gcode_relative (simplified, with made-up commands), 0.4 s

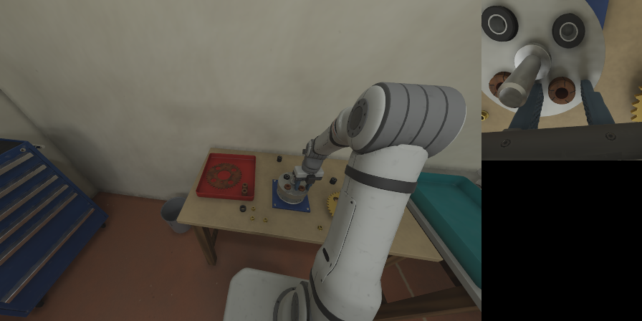R 518 -33 112, 1 0 -100, 21 -98 0, 42. Base. Head 10 42. Camera 6 165 703, 73 13 -67, 18 -98 0

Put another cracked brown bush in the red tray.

G91 G1 X0.3 Y-0.2 Z0.1 A0.0 B0.0 C0.0 S0.4
